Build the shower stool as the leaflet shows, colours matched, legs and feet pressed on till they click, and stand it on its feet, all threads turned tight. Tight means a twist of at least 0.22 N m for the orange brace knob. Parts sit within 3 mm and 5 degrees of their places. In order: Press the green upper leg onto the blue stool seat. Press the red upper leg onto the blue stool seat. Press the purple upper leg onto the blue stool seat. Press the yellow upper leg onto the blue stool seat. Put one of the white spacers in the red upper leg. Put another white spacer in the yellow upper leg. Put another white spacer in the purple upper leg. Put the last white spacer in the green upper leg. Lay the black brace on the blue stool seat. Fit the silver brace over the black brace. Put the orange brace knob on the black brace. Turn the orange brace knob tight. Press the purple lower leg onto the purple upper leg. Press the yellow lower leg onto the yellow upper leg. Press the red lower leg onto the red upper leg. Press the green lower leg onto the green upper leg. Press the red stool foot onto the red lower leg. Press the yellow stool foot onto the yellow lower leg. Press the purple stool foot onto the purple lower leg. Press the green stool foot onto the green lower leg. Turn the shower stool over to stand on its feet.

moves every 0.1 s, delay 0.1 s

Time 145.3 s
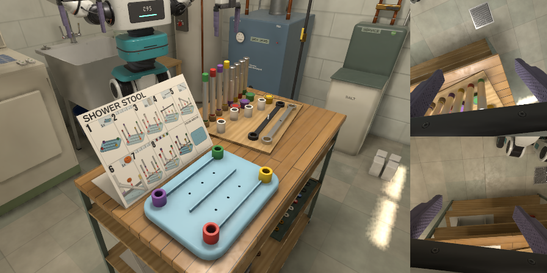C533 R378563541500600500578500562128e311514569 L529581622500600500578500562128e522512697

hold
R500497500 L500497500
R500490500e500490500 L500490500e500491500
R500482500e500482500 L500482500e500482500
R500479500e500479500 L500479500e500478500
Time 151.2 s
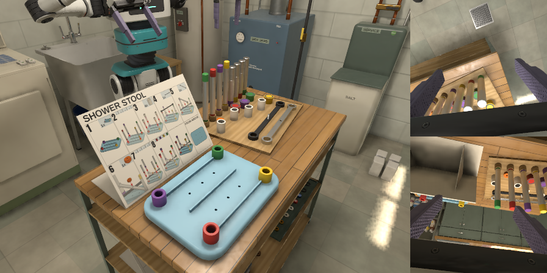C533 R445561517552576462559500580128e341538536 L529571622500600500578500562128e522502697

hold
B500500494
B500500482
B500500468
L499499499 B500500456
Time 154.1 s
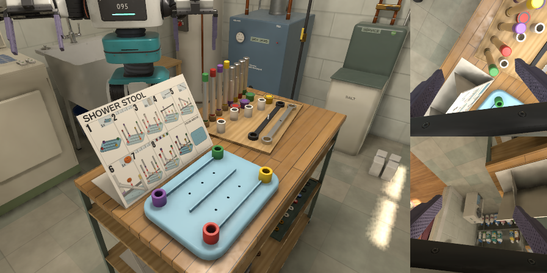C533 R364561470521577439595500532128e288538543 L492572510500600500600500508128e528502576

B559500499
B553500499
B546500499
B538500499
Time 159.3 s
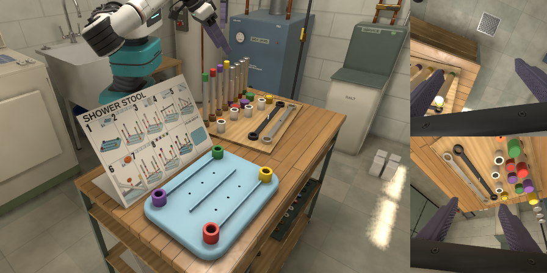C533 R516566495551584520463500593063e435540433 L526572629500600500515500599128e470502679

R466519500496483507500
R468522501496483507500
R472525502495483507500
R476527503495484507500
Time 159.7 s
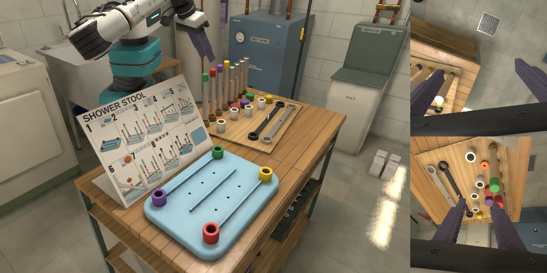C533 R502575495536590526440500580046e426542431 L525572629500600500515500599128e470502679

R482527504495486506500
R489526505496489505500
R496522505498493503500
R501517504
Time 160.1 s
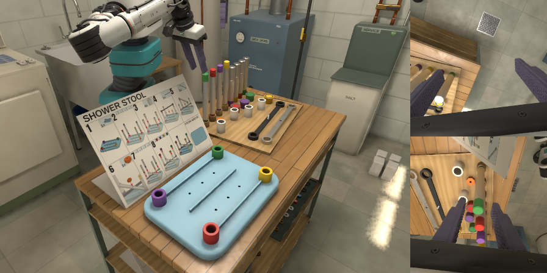C533 R495587497523594526426500567046e426544431 L525572629500600500515500599128e470502679

R501509502
hold
hold
hold
R503506501e502498499
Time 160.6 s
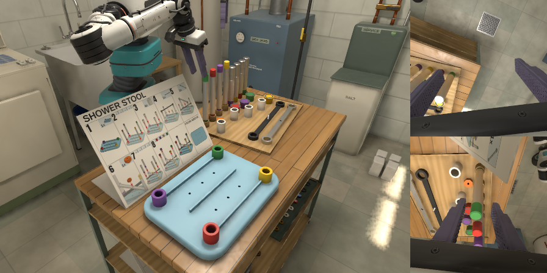C533 R495590498523594526425500566046e426546431 L525572629500600500515500599128e470502679

R505513503499500500500
R506518505
R505521506
R505522506
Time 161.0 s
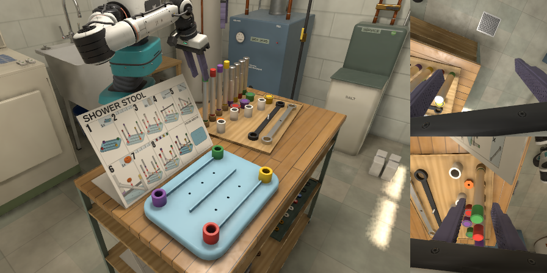C533 R497595499522594525425500566046e428546431 L526572629500600500515500599128e470502679

R505522505
R506522505
R506522506
R506522506
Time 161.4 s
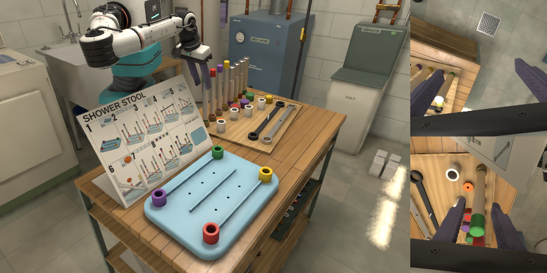C533 R499605501522594525425500566046e431549432 L526572629500600500515500599128e470502679

R505521506
R504518505
R503513503
R501507502
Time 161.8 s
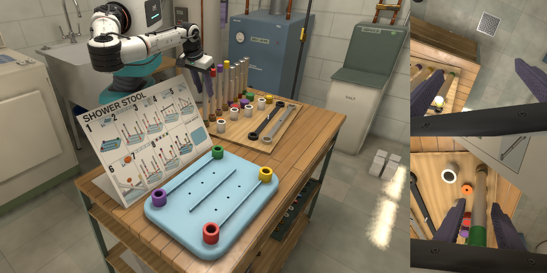C533 R502614504522594525425500566046e434552433 L526572629500600500515500599128e470502679

hold
R500500500
R500500500500500500460
R500500500500500500460
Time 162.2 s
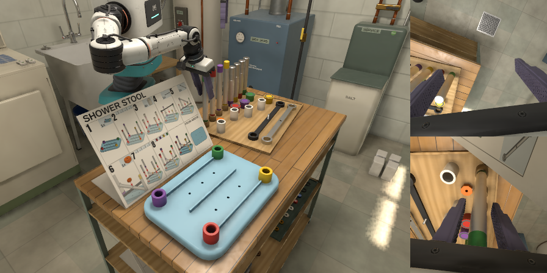C533 R502616504523594525425500566046e435553433 L526572629500600500515500599128e470502679

R500500500500500500460
R500500500500500500464
hold
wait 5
R501492500
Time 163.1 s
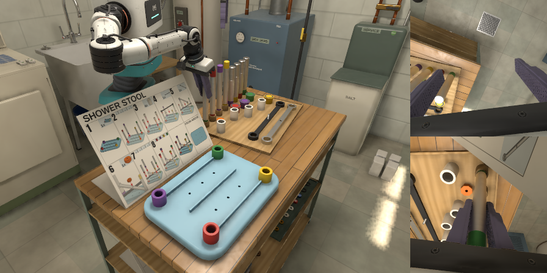C533 R502616504523594525425500566024e435553433 L526572629500600500515500599128e470502679

R501483500
R501477500
R501475499
R502476493
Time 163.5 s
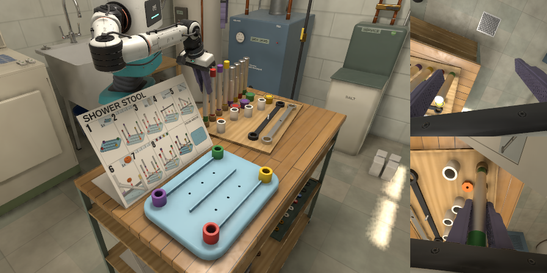C533 R502610504522594525425500566024e435552433 L526572629500600500515500599128e470502679

R503478486e493489497
R505476475
R507472466
R508471460
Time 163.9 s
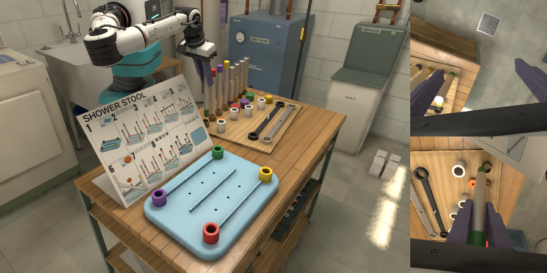C533 R504599498523594525425500566024e432547432 L526572629500600500515500599128e470502679

R508473457
R509477455
R509481453
R509490451
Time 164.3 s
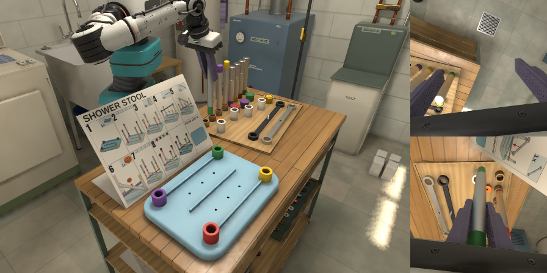C533 R507587480522594526425500566024e427545431 L526572629500600500515500599128e470502679

R509500450
R508511450
R507517452
R506521458
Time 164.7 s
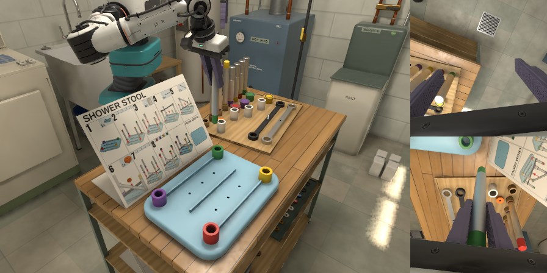C533 R511587458522594526425499566024e424545431 L526572629500600500515500599128e470502679

R505523467
R503520479
R501514490
R500507497
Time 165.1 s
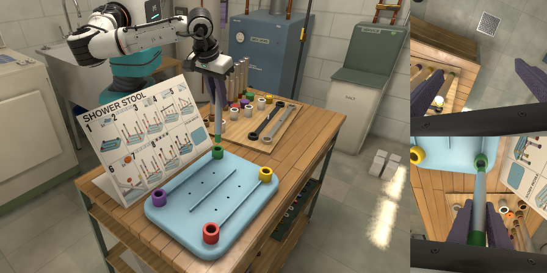C533 R513596443522594526425500566024e424547431 L526572629500600500515500599128e470502679

hold
hold
hold
R501502501
R501505501e498497499
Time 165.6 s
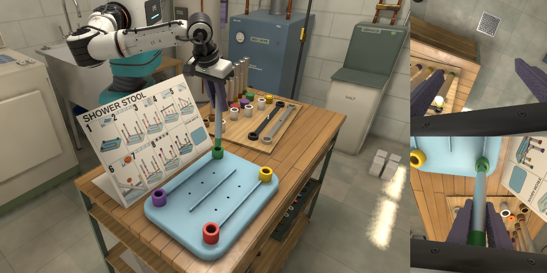C533 R513598442523594525425500566024e423547430 L526572629500600500515500599128e470502679

R500506501
R500505501
R500507501
R500509500
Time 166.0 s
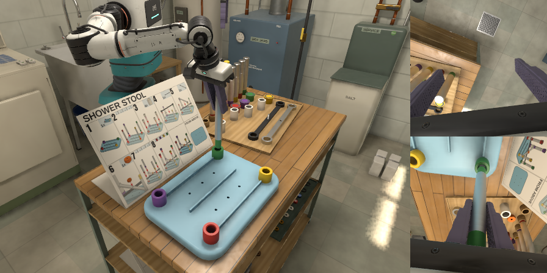C533 R513600443523594525425500566024e423547430 L526572629500600500515500599128e470502679

R499512500
R500514500
R500514500
R500513500
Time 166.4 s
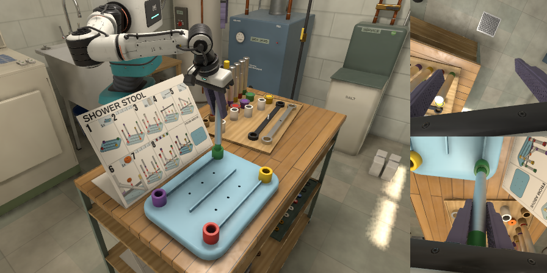C533 R513605443522594525425500566024e423548430 L525572629500600500515500599128e470502679

R500510500
R500508500
R500508500
R500510500
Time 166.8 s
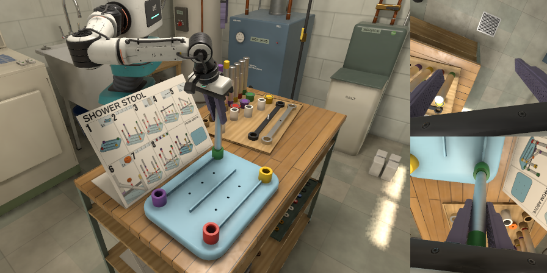C533 R513610443523594525425500566024e423549430 L526572629500600500515500599128e470502679

R500514500
R500517500
R501517500500500500500
R500516500
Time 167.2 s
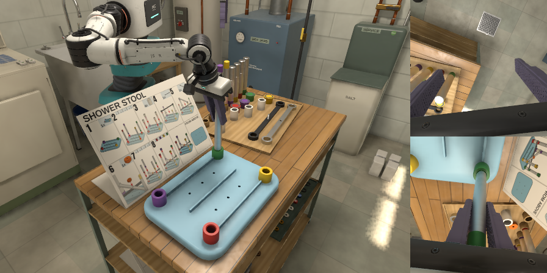C533 R513610443523594526425500567024e422549430 L525571629500600500515500599128e470502679

R500509499
R500503499
R500500499
R500497499
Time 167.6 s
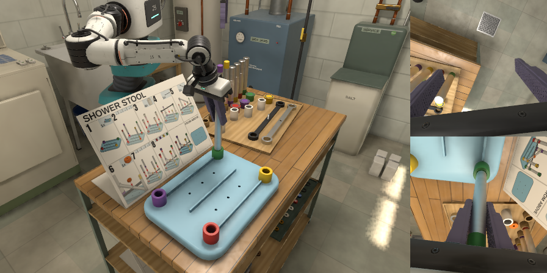C533 R513611443524593526426500567024e422549430 L525572629500600500515500599128e470502679

hold
hold
R500497500
hold
R500500500500500500500
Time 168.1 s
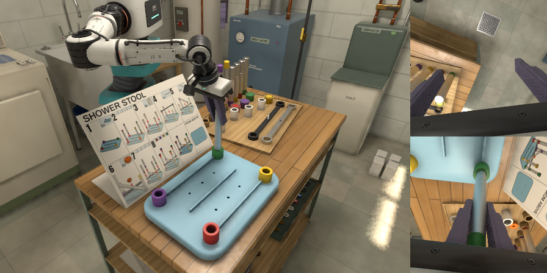C533 R513610443523594526425500567024e422549430 L526571629500600500515500599128e470502679

hold
R499499500
hold
R500500500500500500500
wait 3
